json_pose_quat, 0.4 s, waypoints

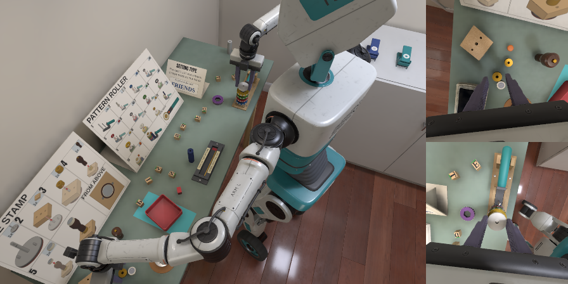R 385 -78 943, 0 0 -100, -92 -39 0, 47. L 168 760 865, 0 0 -100, 68 -73 0, 44. Base. Camera -157 666 1859, 39 -39 -83, -71 -70 0
{"right": {"position": [0.385, -0.078, 0.943], "rotation": [0.000, -0.833, 0.554, 0.000], "gripper": 0.047}, "left": {"position": [0.168, 0.760, 0.865], "rotation": [0.000, 0.931, 0.366, 0.000], "gripper": 0.044}, "base": [0.000, 0.000, 0.000]}

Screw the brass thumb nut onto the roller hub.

{"right": {"position": [0.385, -0.078, 0.941], "gripper": 0.037}, "left": {"position": [0.168, 0.760, 0.836], "gripper": 0.004}}
